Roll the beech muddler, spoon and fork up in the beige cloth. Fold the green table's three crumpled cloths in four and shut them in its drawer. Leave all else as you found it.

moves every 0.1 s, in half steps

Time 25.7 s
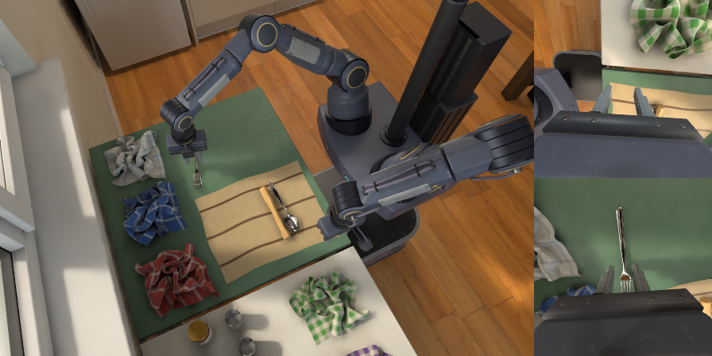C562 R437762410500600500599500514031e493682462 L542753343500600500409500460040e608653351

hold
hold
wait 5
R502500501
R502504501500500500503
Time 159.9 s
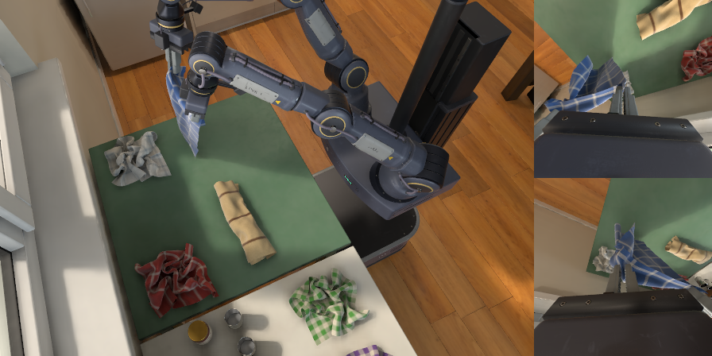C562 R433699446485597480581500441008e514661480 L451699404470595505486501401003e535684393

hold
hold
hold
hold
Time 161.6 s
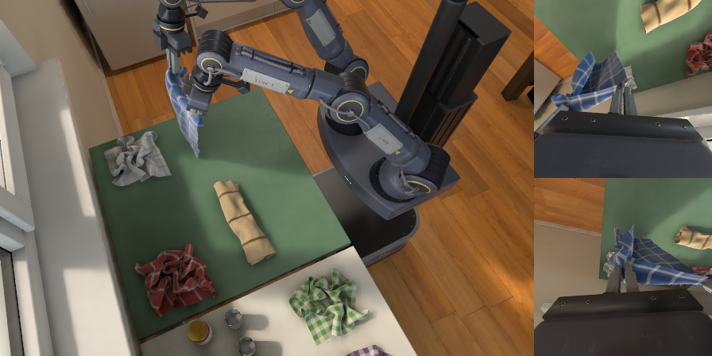C562 R432701448483597485564500423008e515660480 L450698407463593506484500401003e544673397

R500508506501526498500 L501498509501502509500
R500508506503526499500 L501496509501502509500
R501508509502526501500 L501496509501500507500
R501508509500526500500 L501496509501500507500
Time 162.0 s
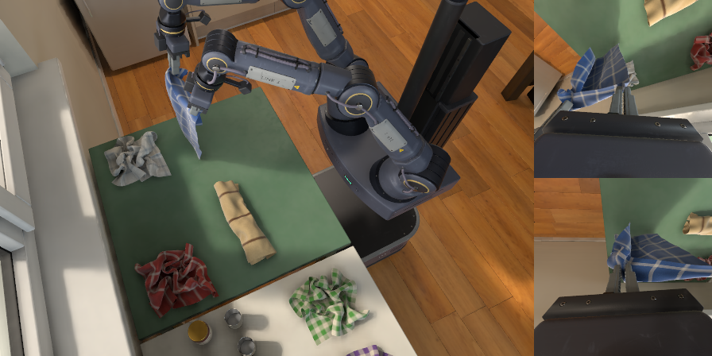C562 R431703449481598489550500413008e516660479 L449698409458591507483500401003e549669398

R501508509500526500500 L501498509501500507500
R500508506502526501500 L500498511501500507500
R499508508502526501500 L500498511501500507500
R499510508500526500500 L501498509501500507500
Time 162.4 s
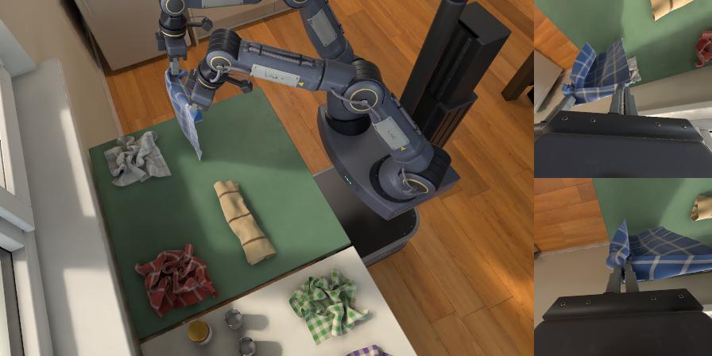C562 R431705451480598493532500405008e517659479 L449698412454588508484500401003e551667399

R501510509500524500500 L500498511500500506500
R501510509500526500500 L500498511500500506500
R501510509500526500500 L500500511501500507500
R500510506500526500500 L501498509501500507500
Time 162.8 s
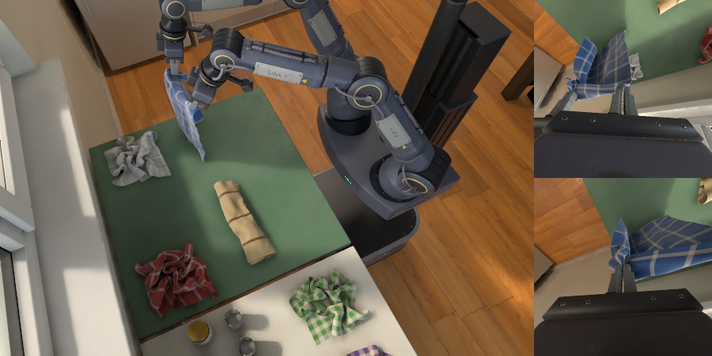C562 R430708453479598497511499401003e517659478 L448698415449586508483500401003e554666401

R499510508502524501500 L501498509501500507500
R500508506502520501500 L499498508500500506500
R502506505500516500500 L500500506500500504500
R502504505500512500500
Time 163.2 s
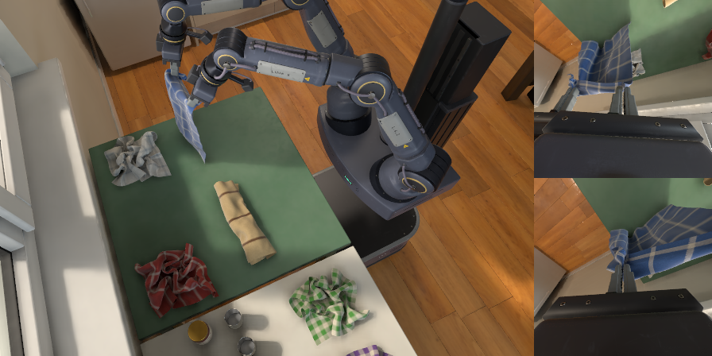C562 R429710455479598500496500400003e517659477 L447699417446583509483499401003e555665402

R501502503500508500500 L504498502
hold
hold
hold
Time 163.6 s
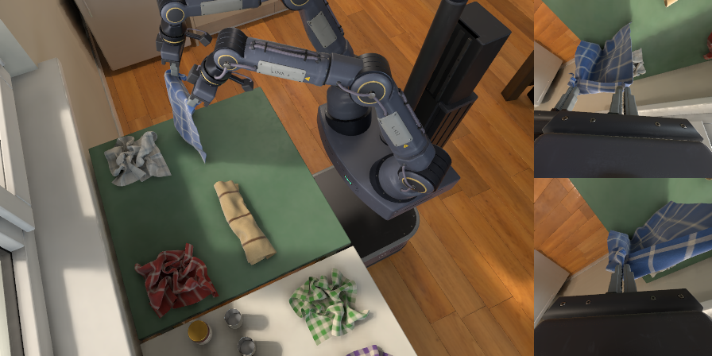C562 R429711455479598501492499400003e517659477 L447699417445583509483500401003e555665402

hold
hold
hold
hold
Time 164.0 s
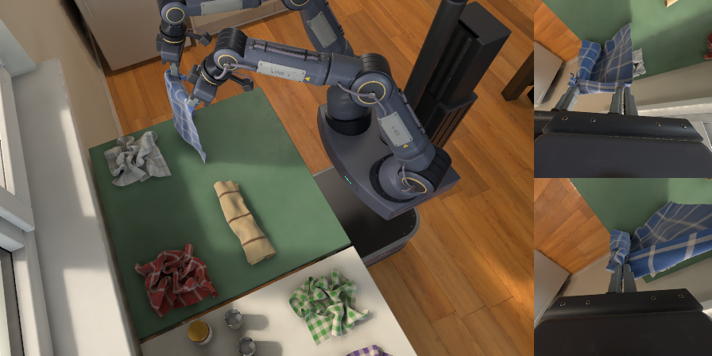C562 R429711455479598501493499400003e517659477 L447699417445583509483500401003e555665402

hold
hold
hold
hold
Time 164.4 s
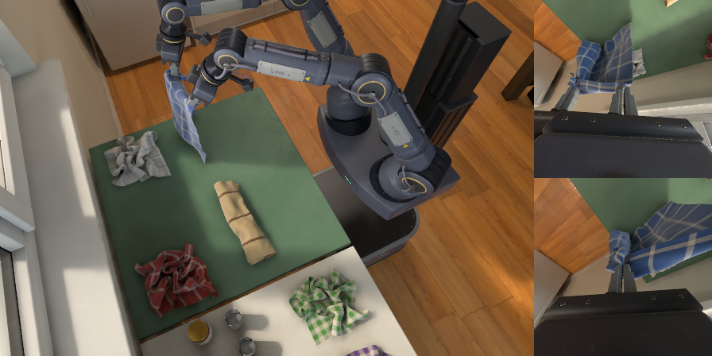C562 R429710455479598501493499400003e517659477 L447699417445583509483500401003e555665402

hold
hold
hold
hold
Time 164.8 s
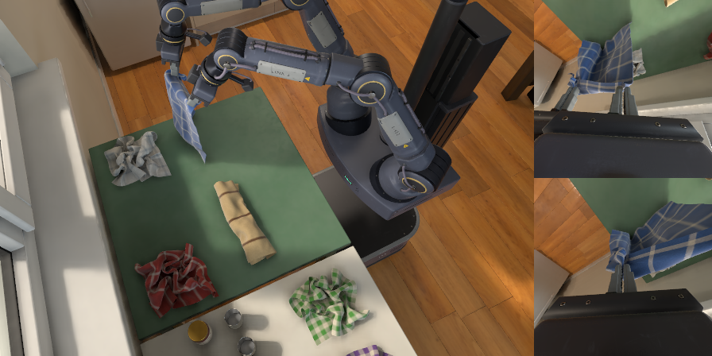C562 R429710455479598501493499400003e517659477 L447699417445583509483500401003e555665402

R494498498500500504500 L495498496500500504500
R485498494503500510500 L486498492501500509500
R473498487503500514500 L473498487503498514500
R464496483502500520500 L462496482504498517500
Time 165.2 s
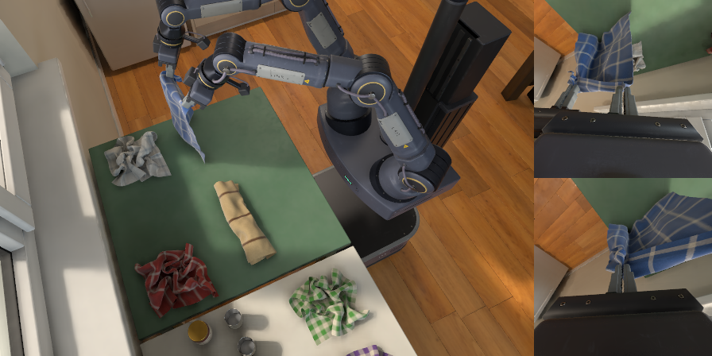C562 R425710453472596502493500400003e516659476 L442699416439579510484500401003e555665401

R457496483504502523500 L458498481503500519500
R461500484504502523500 L463500480503500519500
R479506487502500516500 L482506486504500512500
R501512492 L502516490
